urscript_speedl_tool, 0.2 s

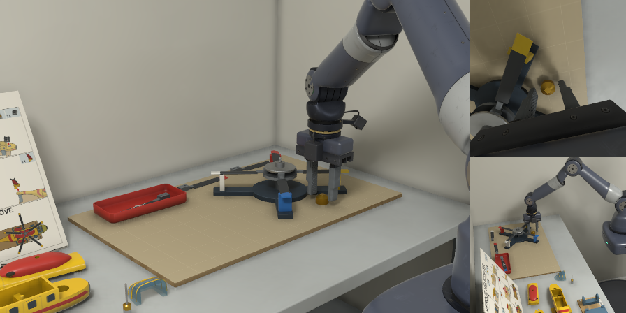R 177 499 1307, 0 100 0, 71 0 -71, 42. Base. Camera 533, 0 31 95, 100 1 0

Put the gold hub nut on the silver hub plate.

speedl(in_tool([-0.002, 0.000, 0.047, 0.00, 0.00, 0.00]), a=5)
rq_move(157)
set_base([0.000, 0.000, 0.00])
